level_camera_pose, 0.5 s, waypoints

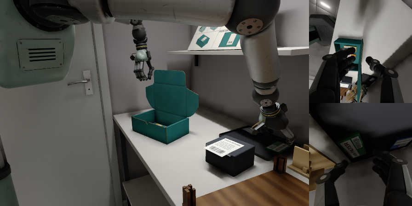R 453 346 713, 48 80 36, -35 -21 91, 62, tips 0 -41 145, 23 39 147, 0 39 146, -23 38 146. L -54 149 1110, 9 99 -9, 72 0 70, 25, tips 0 23 145, 23 -21 147, 0 -20 146, -23 -21 147. Base. Camera 1186, -1 26 97, 100 6 0
R613587428548580536465479591062t500500500i500500500m500500500r500500500 L487537528509599491572500570025t500500500i500500500m500500500r500500500 B500500500

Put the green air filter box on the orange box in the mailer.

R613592430549579536470476592062m500499500 L487537528509599491572500570026t500500501
